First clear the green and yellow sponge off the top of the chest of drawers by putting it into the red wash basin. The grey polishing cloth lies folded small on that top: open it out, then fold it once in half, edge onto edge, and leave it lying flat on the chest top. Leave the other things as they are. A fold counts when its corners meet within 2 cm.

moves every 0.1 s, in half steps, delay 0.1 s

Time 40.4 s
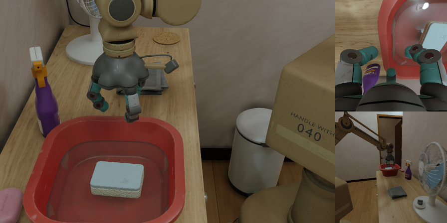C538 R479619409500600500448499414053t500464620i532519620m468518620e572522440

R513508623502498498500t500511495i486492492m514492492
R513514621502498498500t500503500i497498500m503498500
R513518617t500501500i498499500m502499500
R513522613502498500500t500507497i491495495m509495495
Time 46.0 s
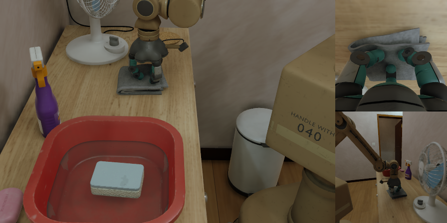C538 R488651489500600500451500413030t500475619i522513619m478513619e563530474

Rt500520485i476486476m524486475
Rt500514489i483490483m517490482
Rt500508494i488493488m512493487
hold
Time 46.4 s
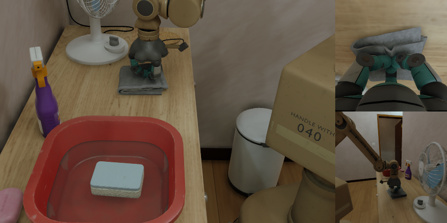C538 R488651488500600500451500413001t500489611i510506610m491505610e563530474

Rm513493487
Rt500507495i487493487
Rt500508494m513492485
Ri487492486
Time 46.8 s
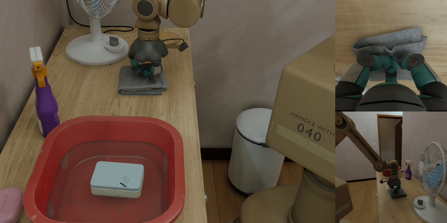C538 R488651489500600500451500413000t500489611i509505611m491505612e563530474

Ri486492485m514492484
Rt500509493
Ri486492484
Rm515492483
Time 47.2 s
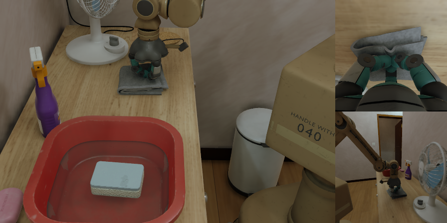C538 R488651488500600500451500413000t500490612i509505612m492505612e563530474

Rt500509492
Ri485492483
Rm515491482
Rt500510492
